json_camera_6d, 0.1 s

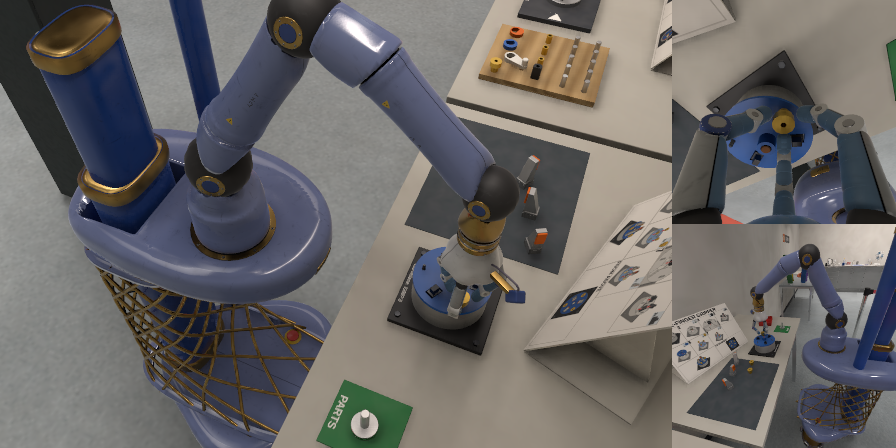R 205 117 1013, 1 62 78, -100 6 -3, 32, tips 0 -24 146, 21 12 146, -20 12 147. Base. Camera 1817, -2 -62 -78
{"arm": {"position": [0.205, 0.117, 1.013], "rotation": [0.064, 0.779, -0.624, -0.998, 0.057, -0.032], "gripper": 0.032, "thumb": [0.000, -0.024, 0.146], "index": [0.021, 0.012, 0.146], "middle": [-0.020, 0.012, 0.147]}, "base": [0.000, 0.000, 0.000]}

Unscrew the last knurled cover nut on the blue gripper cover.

{"arm": {"position": [0.204, 0.116, 1.013], "rotation": [-0.041, 0.779, -0.626, -0.999, -0.026, 0.033], "gripper": 0.032, "thumb": [0.000, -0.024, 0.146], "index": [0.022, 0.012, 0.146], "middle": [-0.020, 0.013, 0.146]}, "base": [0.000, 0.000, 0.000]}
